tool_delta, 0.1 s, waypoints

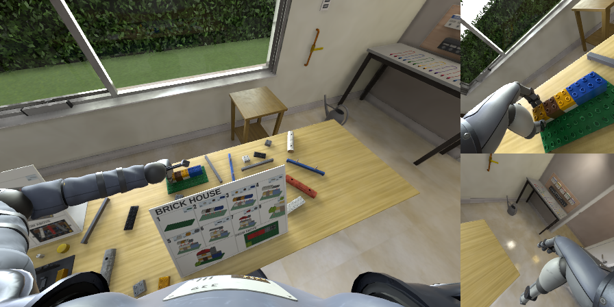R 698 211 350, 0 100 0, 72 0 69, 96, tips 15 -12 123, 21 106 124, 4 106 125, -13 107 122, -28 104 102. L -275 652 384, -1 100 0, 38 0 -93, 29, tips 13 -24 124, 23 -68 125, 8 -68 125, -10 -43 55, -22 -42 51. Base. Head 0 52. Camera 697, 0 78 62, 100 0 0

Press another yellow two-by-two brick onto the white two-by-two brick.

R500500499500501498500 L500500497500500500502t500501500i500497500m500498500r500500500l500500500 B500500500
